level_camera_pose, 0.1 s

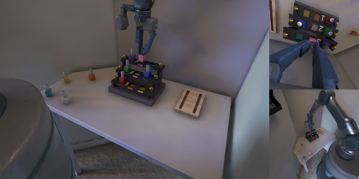R 26 286 692, -4 100 2, -87 -4 49, 14. Camera 475, -1 59 81, 100 1 0
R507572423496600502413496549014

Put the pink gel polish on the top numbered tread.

R506572423496600502413496549009
